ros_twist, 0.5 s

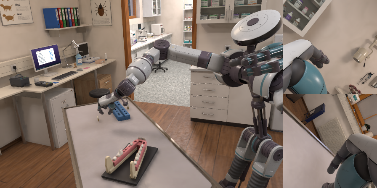R 839 -331 125, 5 -48 -88, 97 -17 15, 12, tips 21 35 153, 23 81 155, 9 54 93. L 548 582 599, 91 -35 -22, -39 -91 -18, 119, tips 21 14 152, 30 -130 154, 6 -130 154. Base. Camera 939 1098 740, -22 -92 -33, -97 25 -5

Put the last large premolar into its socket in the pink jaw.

right_twist: {linear: {x: 0.072, y: -0.223, z: -0.018}, angular: {x: 0.00, y: 0.04, z: 0.23}}
right_gripper: {position: 0.012}
right_thumb: {thumb_x: 0.000, thumb_y: 0.000, thumb_z: 0.000}
right_index: {index_x: 0.000, index_y: 0.000, index_z: 0.000}
right_middle: {middle_x: 0.000, middle_y: 0.000, middle_z: 0.000}
left_twist: {linear: {x: 0.000, y: 0.000, z: 0.000}, angular: {x: 0.00, y: 0.00, z: 0.00}}
left_gripper: {position: 0.119}
left_thumb: {thumb_x: 0.000, thumb_y: 0.000, thumb_z: 0.000}
left_index: {index_x: 0.000, index_y: 0.000, index_z: 0.000}
left_middle: {middle_x: 0.000, middle_y: 0.000, middle_z: 0.000}
cmd_vel: {linear: {x: 0.000, y: 0.000}, angular: {z: 0.000}}
